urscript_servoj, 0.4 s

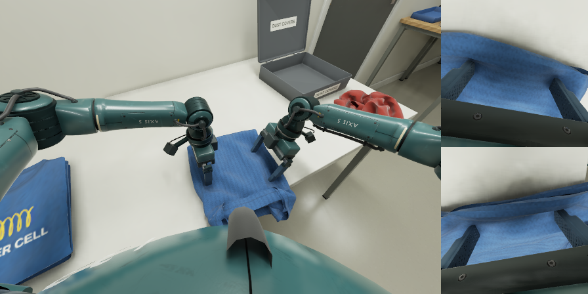R joints 72 30 -91 76 -80 69 -75, 491 -89 823, -17 35 -92, -90 -44 -1, 110. L joints 76 28 -97 92 -103 78 1, 459 100 822, 0 1 -100, 91 42 0, 110. Torso joints 398. Base. Head 6 49. Camera 106 8 1323, 66 7 -75, 10 -99 0
servoj([1.2645, 0.5154, -1.5960, 1.3195, -1.3945, 1.2050, -1.3122]) # right
rq_move(1) # right
servoj([1.3280, 0.4836, -1.6958, 1.5971, -1.7982, 1.3566, 0.0210]) # left
rq_move(0) # left
set_torso([0.398])
set_base([0.000, 0.000, 0.0000])
set_head([0.1017, 0.8502])

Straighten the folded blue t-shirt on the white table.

servoj([1.2606, 0.5032, -1.5970, 1.2658, -1.3774, 1.2616, -1.4551]) # right
servoj([1.3103, 0.4663, -1.6954, 1.6558, -1.8233, 1.3693, 0.2087]) # left
set_base([0.000, 0.000, -0.0001])
